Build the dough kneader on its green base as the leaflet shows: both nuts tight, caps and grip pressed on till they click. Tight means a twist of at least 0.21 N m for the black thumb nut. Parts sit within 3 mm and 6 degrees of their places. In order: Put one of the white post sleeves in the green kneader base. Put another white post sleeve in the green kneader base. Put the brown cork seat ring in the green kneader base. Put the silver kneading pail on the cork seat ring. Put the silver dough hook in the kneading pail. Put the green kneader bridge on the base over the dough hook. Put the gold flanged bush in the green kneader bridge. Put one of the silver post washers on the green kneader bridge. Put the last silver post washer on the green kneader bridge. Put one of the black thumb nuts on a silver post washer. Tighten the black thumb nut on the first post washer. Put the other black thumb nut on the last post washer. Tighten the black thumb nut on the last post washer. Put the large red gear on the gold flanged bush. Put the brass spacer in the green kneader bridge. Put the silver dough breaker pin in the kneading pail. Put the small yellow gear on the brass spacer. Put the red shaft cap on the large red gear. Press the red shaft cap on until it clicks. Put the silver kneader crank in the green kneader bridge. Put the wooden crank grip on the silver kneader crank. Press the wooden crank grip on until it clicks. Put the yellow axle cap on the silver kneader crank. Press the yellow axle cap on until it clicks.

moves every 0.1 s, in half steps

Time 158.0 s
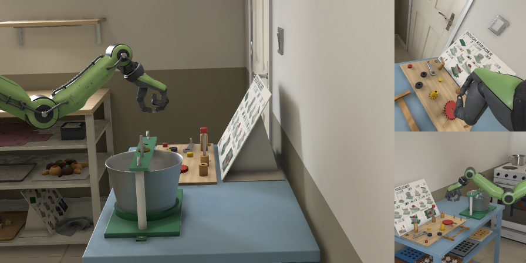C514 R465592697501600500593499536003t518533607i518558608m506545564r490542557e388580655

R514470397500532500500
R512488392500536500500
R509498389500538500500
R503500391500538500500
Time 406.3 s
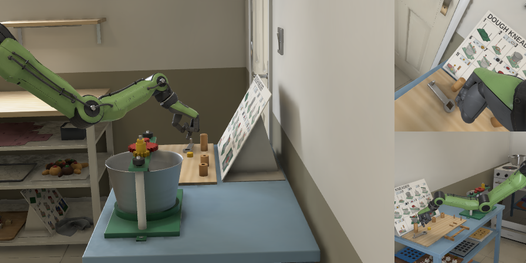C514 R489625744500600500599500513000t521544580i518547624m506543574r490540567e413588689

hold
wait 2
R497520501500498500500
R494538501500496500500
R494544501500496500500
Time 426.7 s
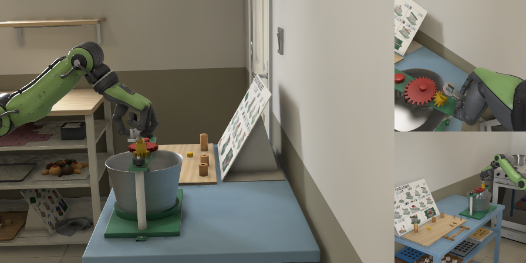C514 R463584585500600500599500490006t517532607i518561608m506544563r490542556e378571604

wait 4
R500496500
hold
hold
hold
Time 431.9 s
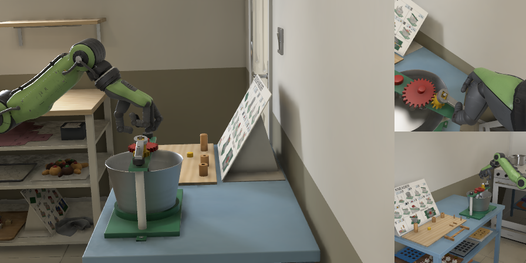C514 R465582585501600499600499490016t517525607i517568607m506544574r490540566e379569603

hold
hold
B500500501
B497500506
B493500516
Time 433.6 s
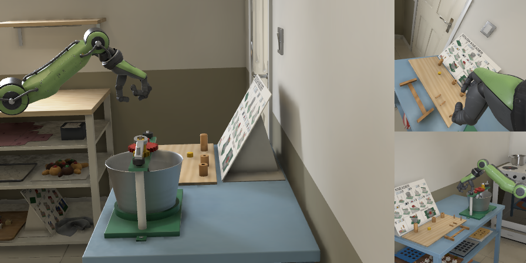C514 R449581687500600500590499543016t517525607i517568607m506544574r490540566e367568657

B470497567
B474497561
B478498549
R501502498 B483498538
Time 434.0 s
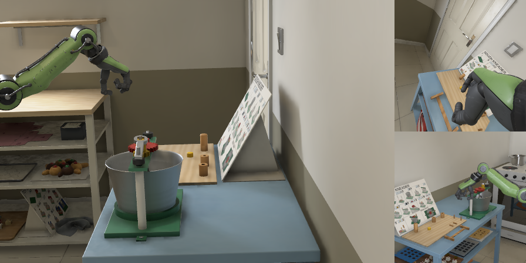C514 R432581716500600500581499559016t517525607i517568607m506544574r490540566e357568672

R502502497 B487498527
B493499517
R502502497 B498499507
B505499510
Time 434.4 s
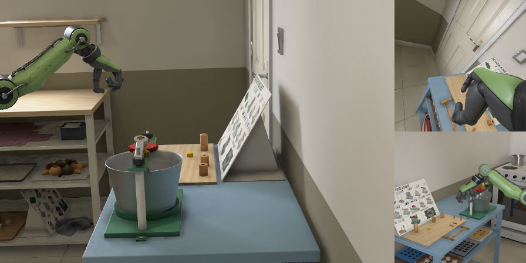C514 R426581723501600500577499563016t517525607i517568607m506544574r490540566e353569676

R503502499 B514499522
R501502506 B523500539
B531500554
R502504508 B538501565
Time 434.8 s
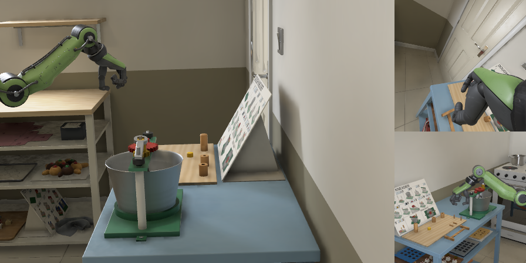C514 R428581740500600501572499570016t517525607i517568607m506544574r490540566e360569687

B544502574
R501500503 B547503581
B549504584
B550504585
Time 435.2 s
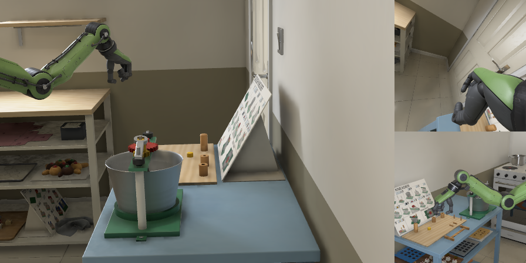C514 R426581783500600501556499583016t517525607i517568607m506544574r490540566e371569716

B549504583
B547504578
B543504570
B537503560
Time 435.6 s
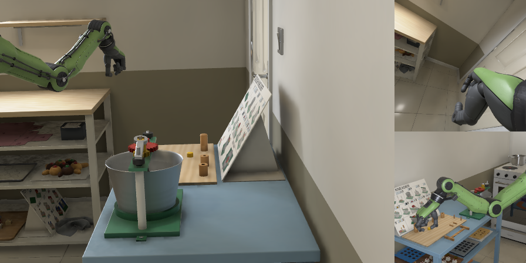C514 R415581825500600500536500593016t517525607i517568607m506544574r490540566e375568748

B530502547
B521502533
R499496494 B512501520
R502496494
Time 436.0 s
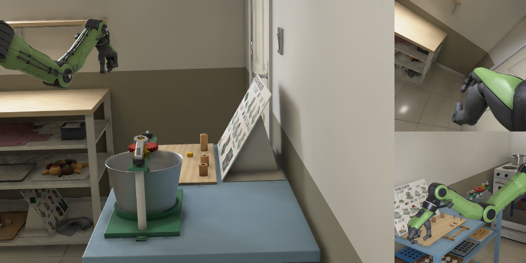C514 R405582845500600500526500597016t517525607i517568607m506544574r490540566e374568764

hold
R500498496
hold
hold
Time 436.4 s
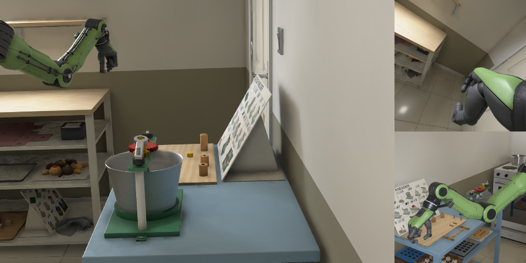C514 R406581844500600501526499597016t517525607i517568607m506544574r490540566e374569763

hold
hold
hold
Rt500498503i499503505m500500503
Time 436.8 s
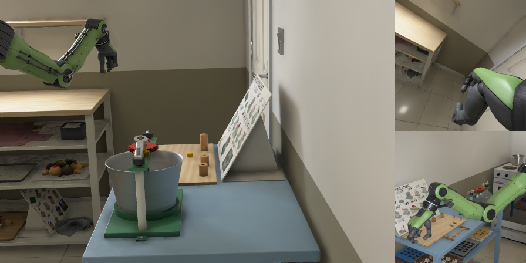C514 R406581844500600501526499597016t517525607i517568607m506544574r490540566e374569763

Rt501491511i500512513m499502518
Rt501477517i503526517m498518539
Rt500468513i503531511m499550546
Rt499473506i506523503m501554533
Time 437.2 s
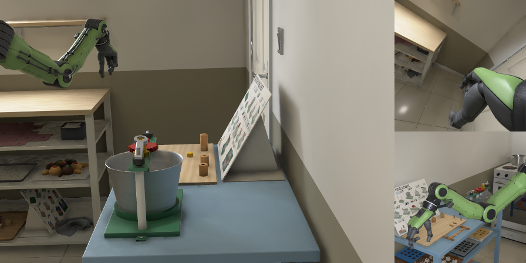C514 R406581844500600501526499597059t518504623i519595625m504561613r490540566e374569763

Rt497485500m502541512
Rt498494499m502522501
Ri502502500
R501500498t499505501i501497501m500498499
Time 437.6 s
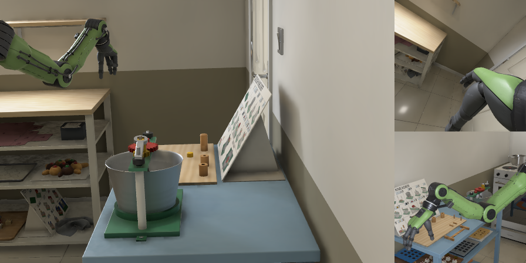C514 R406581845500600501526499597096t515488623i523605624m507605626r490540566e374569763

R519500493500506500500t500511501i500485501m500489499
R544500483500514500500t500512501i500485501m500489500
R570500471500522500500t500512500i500488500m500488500
R589500462500526500500t500511500i500489500m500488500
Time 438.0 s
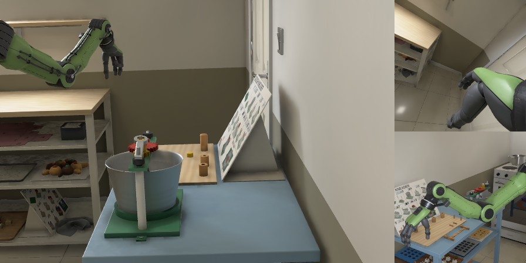C514 R414581841500600501535499594075t515501625i524590625m507593625r490540566e379569762

R597498453500530500500t500511500i500488500m500488500
R598498447500530500500t500512500i500489500m500488500
R595500444500530500500t500511500m500488500
R594500442500530500500t500509500i500495500m500495500
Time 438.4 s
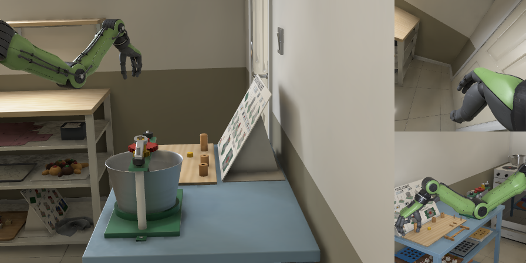C514 R434581831500600500554500584047t515515625i524577626m506578625r490540566e389569756

R594500439500530500500t500502500i500496500m500496500
R593500436500530500500t500502500
R589500431500530500500t500503499i500498499m500496499
R587500427500532500500t500501500i500499500m500499500
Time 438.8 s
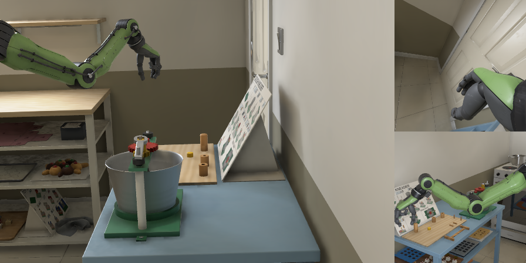C514 R453581818500600500571500570039t515520624i524573625m506573625r490540566e399569748

R585500423500532500500t500501500
R581500421500530500500
R578500419500530500500
R574502417500530500500
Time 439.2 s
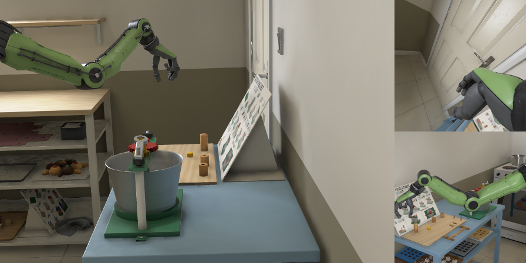C514 R470581802500600500585500552038t515520624i524573625m506573625r490540566e408568740

R571502415500532500500
R569500411500532500500
R565500409500532500500
R562500407498532499500
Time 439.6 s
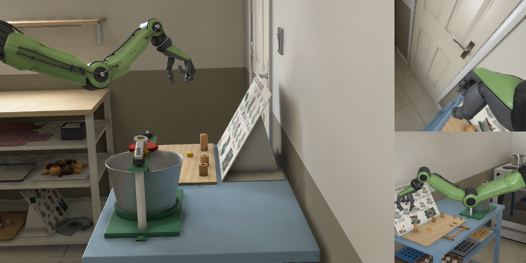C514 R484581784500600501595500531038t515520624i524573626m506573625r490540566e415567730

R559502405498532499500
R554502404500532500500
R548510403500534500500
R544522402500534500500
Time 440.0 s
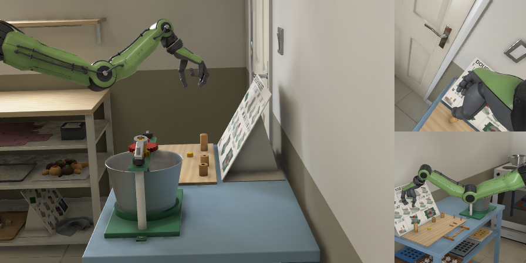C514 R496582765500600501600500508037t515520624i524573626m506573625r490540566e420566720

R537546412500532500500
R532568428500528500500
R522590450500520500500
R511602471500512500500
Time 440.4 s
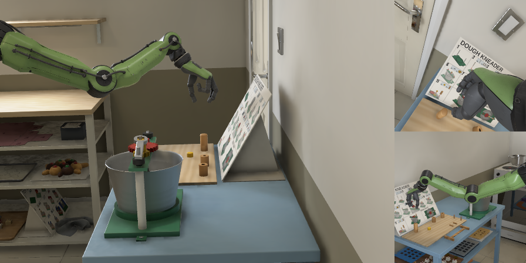C514 R503595750500600500599500488037t515520624i524573626m506573625r490540566e421570711

R503600488
R499592497501498498500
R500570500
R497550501500496500500
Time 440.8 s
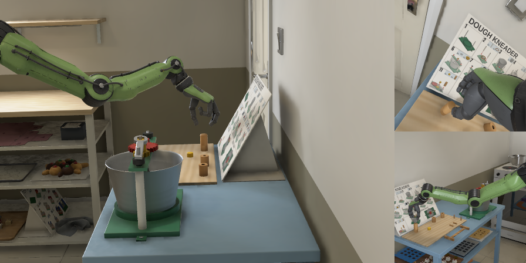C514 R504614748500600501599500487037t515520624i524573626m506573625r490540566e418576709

R500524500
hold
R500500500
hold
hold
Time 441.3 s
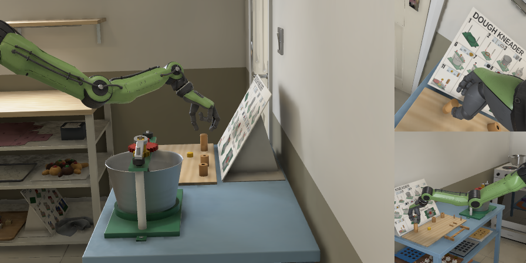C514 R504618748500600500599500488037t515520624i524573626m506573625r490540566e418577709

R497510501
R496524500
R496532500500498500500
R498532499
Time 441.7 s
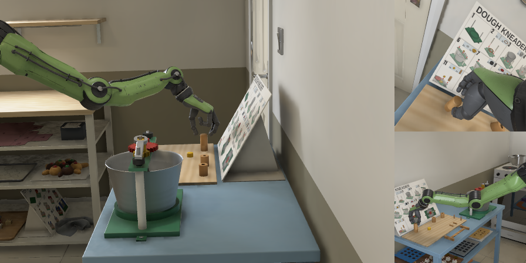C514 R503623748500600500599500489037t515520624i524573626m506573625r490540566e417578709

R500530500500496500500
R497526501
R497516501
hold
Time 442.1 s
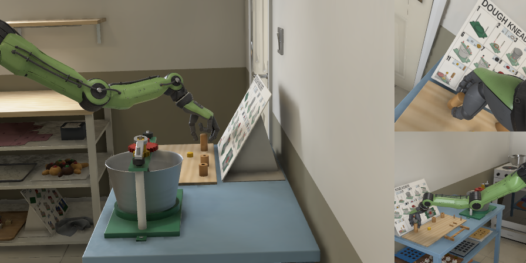C514 R503627748500600500599500490037t515520624i524573626m506573625r490540566e416579709

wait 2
Rt500505500i500495500m500495500
hold
Rt500505500i500494500m500495500
Rt500504500i500494500m500495500
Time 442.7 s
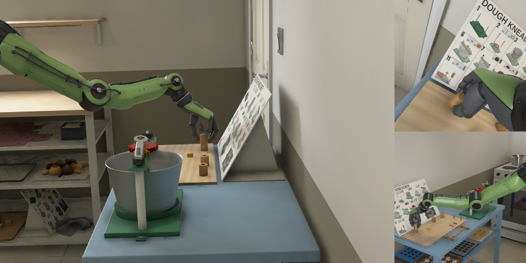C514 R503627748500600500599500490028t516525624i524568626m506568625r490540566e416579709

Rt499504500i500494500m500495500
Rt499504500i500494500m500495500
Rt500502500m500495500
Ri500498499m500499499
